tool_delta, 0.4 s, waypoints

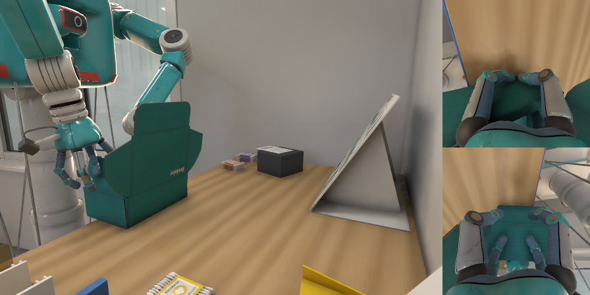R -264 166 519, 14 98 15, -29 -11 95, 57, tips 0 -37 123, 34 0 122, 0 34 122, -33 0 122. L -127 260 700, 46 89 -4, 86 -44 25, 16, tips 0 14 119, 12 0 119, 0 -16 119, -14 0 119. Base. Camera 1057, 0 20 98, 100 2 0

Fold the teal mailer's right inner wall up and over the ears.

R473512528519509502515t500495501i508500501m500510501r491500501 L502499504499499500485t500490494i490506494m502503500r508506497 B500500500
